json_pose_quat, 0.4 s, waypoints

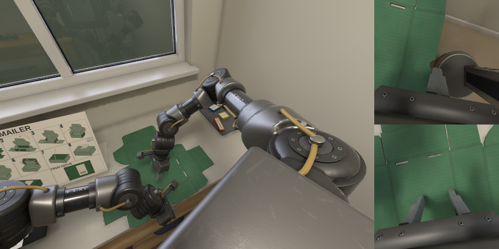R 463 -191 787, 7 32 -94, 98 -20 0, 56. L 288 -145 790, -9 -33 -94, -97 23 1, 0. Base. Camera 104 -55 1468, 51 -49 -71, -69 -72 0
{"right": {"position": [0.463, -0.191, 0.787], "rotation": [0.105, -0.763, -0.624, -0.129], "gripper": 0.056}, "left": {"position": [0.288, -0.145, 0.790], "rotation": [0.140, 0.611, -0.772, 0.102], "gripper": 0.000}, "base": [0.000, 0.000, 0.000]}

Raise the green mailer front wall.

{"right": {"position": [0.463, -0.191, 0.774], "rotation": [0.105, -0.764, -0.624, -0.127]}, "left": {"position": [0.314, -0.150, 0.824], "rotation": [0.159, 0.607, -0.769, 0.120]}}
